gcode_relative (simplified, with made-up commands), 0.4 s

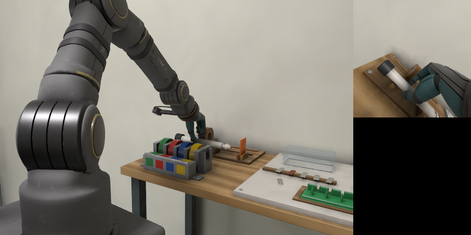R 602 144 32, 21 1 -98, 97 7 21, 7, tips 13 24 104, 13 51 105, 5 37 57. Base. Camera -190 -418 301, 76 62 -20, 63 -77 0

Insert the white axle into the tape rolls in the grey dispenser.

G91 G1 X-22.6 Y55.4 Z21.2 A-0.2 B4.0 C0.0 S0.0
M100 (middle) 0.0 0.1 -1.5
